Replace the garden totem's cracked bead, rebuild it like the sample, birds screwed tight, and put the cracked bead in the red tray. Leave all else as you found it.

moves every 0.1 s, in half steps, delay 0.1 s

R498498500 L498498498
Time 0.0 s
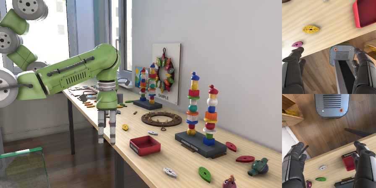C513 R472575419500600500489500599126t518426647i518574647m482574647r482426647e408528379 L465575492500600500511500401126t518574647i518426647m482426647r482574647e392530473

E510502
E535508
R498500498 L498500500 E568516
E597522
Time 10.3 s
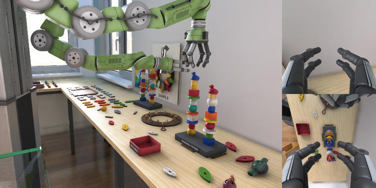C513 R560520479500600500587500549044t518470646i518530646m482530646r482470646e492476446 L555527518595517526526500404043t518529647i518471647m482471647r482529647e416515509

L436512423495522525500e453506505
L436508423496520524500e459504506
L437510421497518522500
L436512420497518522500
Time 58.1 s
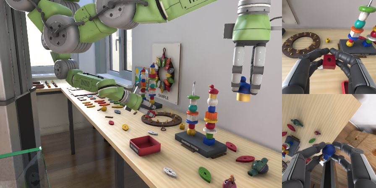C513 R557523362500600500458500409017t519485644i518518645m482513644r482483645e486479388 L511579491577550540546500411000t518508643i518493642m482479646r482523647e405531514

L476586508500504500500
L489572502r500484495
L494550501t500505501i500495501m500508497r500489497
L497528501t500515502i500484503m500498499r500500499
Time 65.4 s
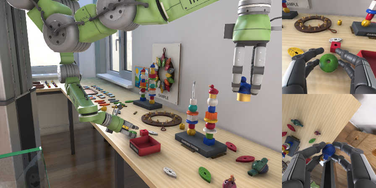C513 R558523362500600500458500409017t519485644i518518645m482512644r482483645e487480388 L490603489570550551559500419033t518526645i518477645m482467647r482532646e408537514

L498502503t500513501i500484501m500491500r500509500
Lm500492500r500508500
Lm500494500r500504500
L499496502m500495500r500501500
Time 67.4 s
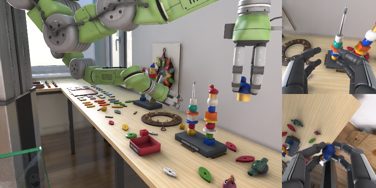C513 R558523362501600500458500409017t518485644i518518645m482512644r482483645e487480388 L539560475571550550558500418042t518529647i518472647m482471647r482529647e434526491

L579486519
L562504533t500497500i500503500m500503500r500497500
L542510531t500491500i500509500m500509500r500492500
L523508523t500488500i500512500m500512500r500488500
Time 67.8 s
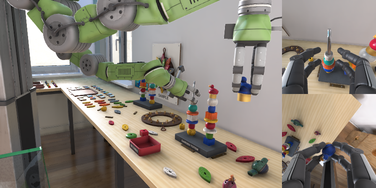C513 R558523362500600500458500409017t518485644i518518645m482512644r482483645e486480388 L557557478571550550557501418042t518529647i518471647m482472647r482528647e447522487

L507504512t500489500i500512500m500512500r500488500
Lt500497499i500505499m500506499r500495499
Lt500497498i500507497m500509496r500491496
Lt500495497i500508495m500513494r500487494
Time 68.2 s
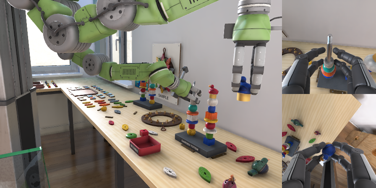C513 R557523362500600500458500409017t518485644i518518645m482512644r482483645e486480388 L561558480571550550557500418017t518517646i518484647m482480648r482520647e449522488

Lt500495498i500507497r500487495
Lr500488496
hold
hold
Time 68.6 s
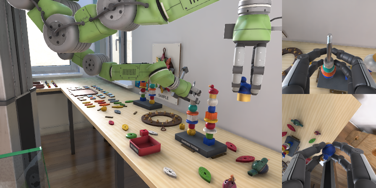C513 R558523362500600500458500409017t518485644i518518645m482512644r482483645e487480388 L561558480571550549557500418005t518512644i518492643m482480646r482520646e449522488

hold
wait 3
L499482502
L499462502
L499434502
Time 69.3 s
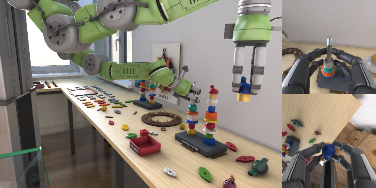C513 R558523362500600500458500409017t518485644i518518645m482512644r482483645e486480388 L561554480571550549557500418005t518512644i518492643m482480646r482520646e449521488

L496412502
L496398502
L495398504
L481420514
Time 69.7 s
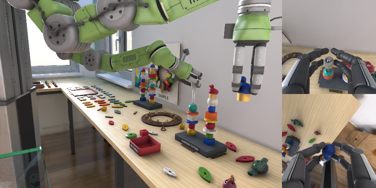C513 R558523362500600500458500409017t518485644i518518645m482512644r482483645e486480388 L561534481571550549557500418005t518512644i518492643m482480646r482520646e449515487

L467452528500498500500
L454506539500494500500
L445556545501492498500
L443578546501492498500
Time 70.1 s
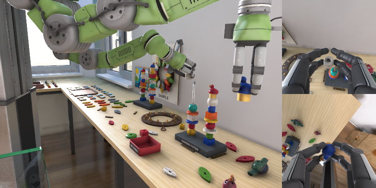C513 R558523362500600500458500409017t518485644i518518645m482512644r482483645e486480388 L552534488570550551559500419005t518512644i518492643m482480646r482520646e441519492

L444582544500492500500
L445582545500492500500
L445582545500492500500
L446582543500492500500
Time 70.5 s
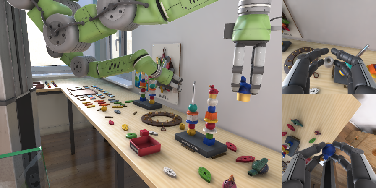C513 R558523362500600500458500409017t518485644i518518645m482512644r482483645e487480388 L540552497567550555563500423005t518512644i518492643m482480646r482520646e429527499

L446580543500492500500
L444580544500492500500
L445580542500492500500
L449582540500492500500
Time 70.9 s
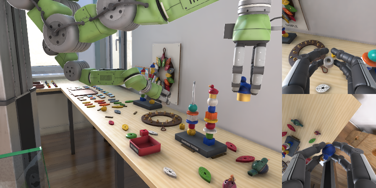C513 R558523362500600500458500409017t518485644i518518645m482512644r482483645e487480388 L529568506564550558567500426005t518512644i518492643m482480646r482520646e421531504

L453586538500492500500
L460592534500494500500
L469594525500496500500
L480584515500496500500
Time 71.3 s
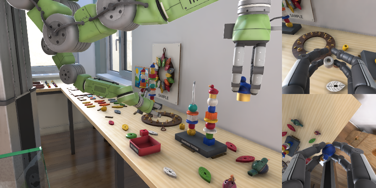C513 R557523362500600500458500409017t518485644i518518645m482512644r482483645e487480388 L520588513561550561571500430005t518512644i518492643m482480646r482520646e415535507

L491568506t500501500i500499500m500512496
L497546501t500504501i500495502m500507498r500493498
L497528501t500512502i500486503m500498499r500502499
L497512501t500515503i500481504m500492501r500509501
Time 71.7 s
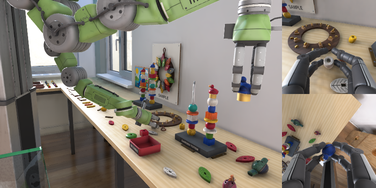C513 R558523362500600500458500409017t518485644i518518645m482512644r482483645e487480388 L518602515560550563572500431014t518517645i518487644m482479646r482520646e417539506

Lt500512502m500491501r500510501
Lt500507501i500491501m500492501e513482495
Li500496500m500496500r500503500
Lt500501500m500499500
